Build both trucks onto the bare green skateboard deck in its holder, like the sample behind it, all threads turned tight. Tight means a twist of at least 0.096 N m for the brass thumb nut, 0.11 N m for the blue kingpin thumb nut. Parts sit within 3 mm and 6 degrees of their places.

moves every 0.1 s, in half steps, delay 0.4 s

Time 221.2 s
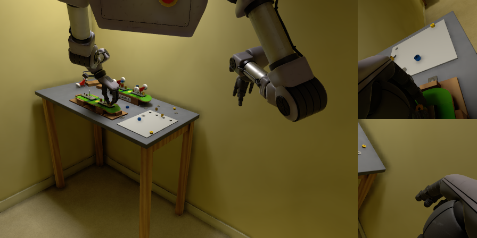C525 R570588496500600500509500600096t515488623i526605624m505606625r484606622l460602603e577548391 L418627553500600500403500525005t516464624i521443625m505445625r488459557l473462553e412553490

L500500498502382500500t500503500i500497500m500498500
L502498500502380500500m500498499
L502498500502382498500t500501500
L502500500502380498500r500500501l500500501
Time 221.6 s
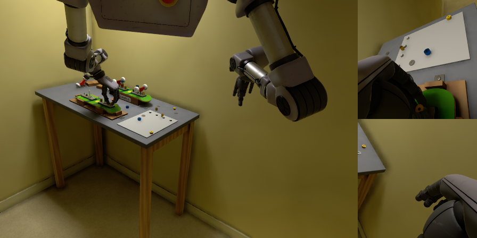C525 R571588496500600500509500600096t515488623i526605624m505606625r484606622l460602603e577548391 L418627554499600500400499496009t516466624i521441625m505442626r489460559l473463554e409557480

L502500500502388500500m500498500r500501504l500500503
L504498501504428501500r500500505l500500504
L502498502504470503500r500500504l500500504
L498500502502494502500t499500500r500500503
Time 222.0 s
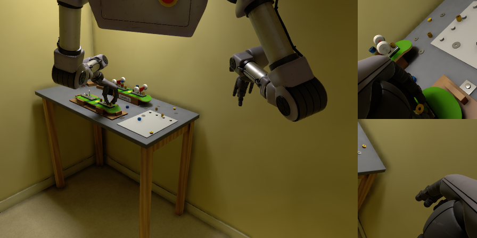C525 R570588496500600500509500600096t515488623i526605624m505606625r484606622l460602603e577548391 L418627553500600499435499424014t516468624i522438625m505440625r489460559l473463554e410566458

hold
Lt500499500i500502500m500501500
Lt500495500i500505500m500505500
hold
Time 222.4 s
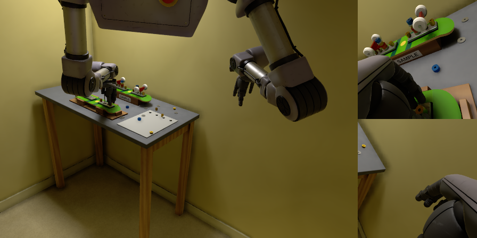C525 R571588496500600500509500600096t515488623i526605624m505606625r484606622l460602603e577548391 L419627554500600500482500402015t516468624i522438625m505438625r489460564l473463558e420568450

L500502498500502500500t500495500i499505500m500505500
L500502500500510500500t500501500i500501500m500505500
L498502500498546500500t500496499i500502499m500501499
L498502498498586502500t501490497i500505498m500503498r500499499l500499499
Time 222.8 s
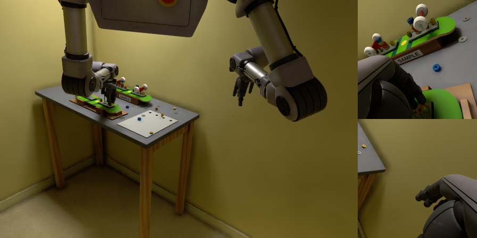C525 R570588496500600500509500600096t515488623i526605624m505606625r484606622l460602603e577548391 L419627554500600500483500402010t515466624i521441626m505441625r489460566l473463559e420568450

L496500497500610500500t502484494i499507497m500505497r500500497l500500497
L498500500500616498500t501484494i499509497m500506497r500500497
L498500500498616498500r500500497l500500498
L498500502498616500500m500506497r500500497l500500498
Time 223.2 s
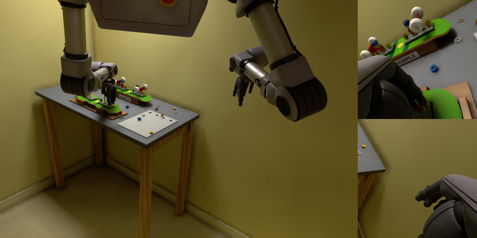C525 R571588496500600500509500600096t515488623i526605624m505606625r484606622l460602603e577548391 L419627554500600500470500405008t515466625i521443626m505444625r489460566l473463559e417568452

L498500502500618500500r500500497l500500498
L498498502500610498500r500500497l500500498
L500498500498574498500
Lt501486495r500499498l500499498
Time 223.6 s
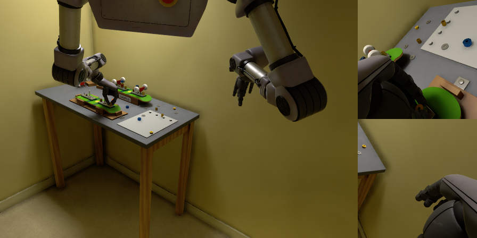C525 R570588496500600500509500600096t515488623i526605624m505606625r484606622l460602603e577548391 L418628553499600500412499453005t515463624i521443625m505443625r489460562l473463556e407563466

L500500498498506502500
hold
Lr500499498l500499499
hold
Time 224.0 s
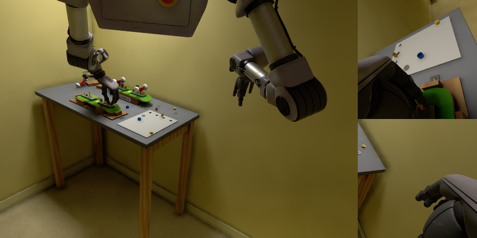C525 R571588496500600500509500600096t515488623i526605624m505606625r484606622l460602603e577548391 L418627554501600501402500522005t515463624i521443626m505443625r489460559l473463554e411553488

hold
L500500500500498500500t501493498i500505499m500503499
L500500500500490500500t500499500i500501500m500501500r500500501
L500500500500454500500t500501500i500499500m500499500
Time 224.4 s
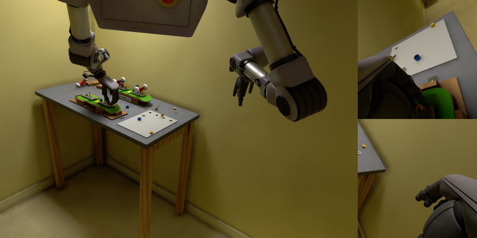C525 R570588496500600500509500600096t515488623i526605624m505606625r484606622l460602603e577548391 L418627553500600500403500524005t515463624i521443626m505443625r488458556l473461552e412553489

L500500498500414502500
L501500496500390500500t500500499i500499499m500499499
L502500498502384500500t500501500i500499500m500499500
L502500500502382500500t500503500i500497500m500498500
L502500500502384498500i500497500
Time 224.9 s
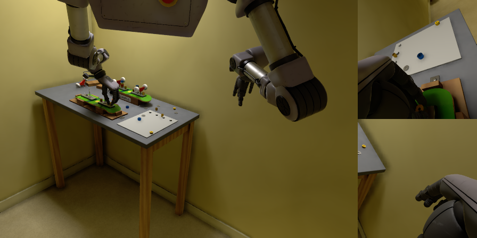C525 R571588496500600500509500600096t515488623i526605624m505606625r484606622l460602603e577548391 L418627554500600500400500504008t515465624i521442626m505442625r488458557l472461552e408558480

L502500500502384498500t500501500i500498500
L502498500502392500500i500498500r500501504l500501504
L504498501504428503500t501500500i500499500r500501505l500502505
L502498502504472503500t500501500r500501506l500501505
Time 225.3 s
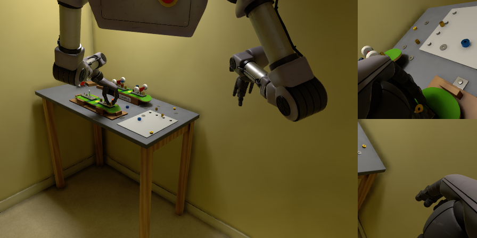C525 R570588496500600500509500600096t515488623i526605624m505606625r484606622l460602603e577548391 L419627553499600499422498438011t515466624i522440626m505440625r488458557l472461552e408564462

Lr500501504l500500503
Lm500499500r500501503l500500502
Lt500499500i500503500m500501500r500500503l500500502
Lt500496500i499506500m500505500
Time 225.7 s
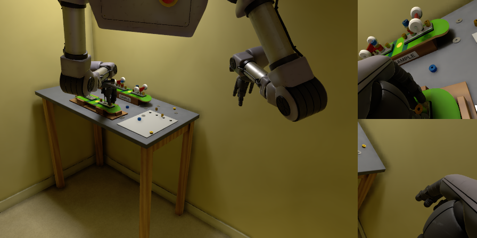C525 R571588496500600500509500600096t515488623i526605624m505606625r484606622l460602603e577548391 L419627553500600500481500402015t515468624i522437626m505439625r489459561l473462556e420568450

L500502500498502500500t500496500
Lt500496500i499506499m500505500
L500502498500510500500t501500500i500502499m500501500
L500502498500546500500t501494498i500503499m500502499r500500499
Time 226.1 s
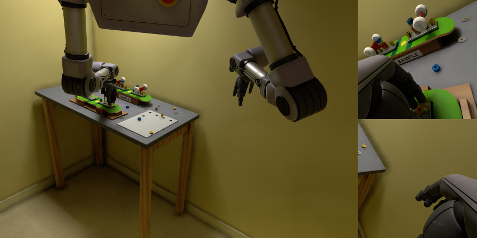C525 R570588496500600500509500600096t515488623i526605624m505606625r484606622l460602603e577548391 L419627554500600500482500402014t515468624i522439626m505439625r489460566l473462559e420568450

L498504498500586500500t501489496i500505498m500504497r500500497l500500497
L496500499500610500500t501489496i500506498m500505497
L498500500500618500500t500488496i499507498m500505498r500500497
L498500500500616500500t500487496m500506498r500500497l500500498
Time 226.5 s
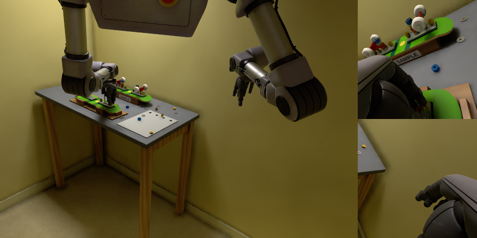C525 R570588496500600500509500600096t515488623i526605624m505606625r484606622l460602603e577548391 L419627554500600500479500402008t515466625i521443626m505443626r489460566l473462559e420568451

L498500502498618500500i499508497r500500497l500500498
L498500502498616500500m500506497r500500497l500500498
L498498502498608498500r500499497l500499498
L500498500498572498500
